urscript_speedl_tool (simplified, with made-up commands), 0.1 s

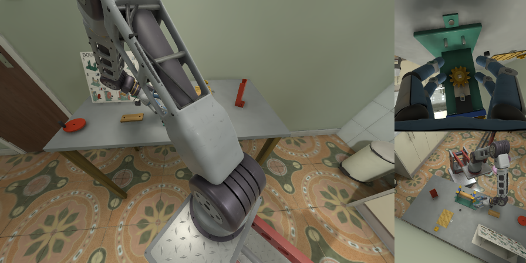R -152 403 558, 73 66 15, -8 -13 99, 60, tips 18 -38 146, 18 38 147, -18 38 147, -18 -38 147. Base. Head -51 47. Camera 480, 0 73 68, 100 0 0

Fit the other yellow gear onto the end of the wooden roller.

speedl(in_tool([0.074, 0.118, -0.075, -0.13, 0.26, 0.74]), a=5)
rq_move(134)
set_thumb([0.000, 0.000, 0.000])
set_index([0.000, 0.000, 0.000])
set_middle([0.000, 0.000, 0.000])
set_ring([0.000, 0.000, 0.000])
set_base([0.000, 0.000, 0.00])
set_head([0.00, 0.00])
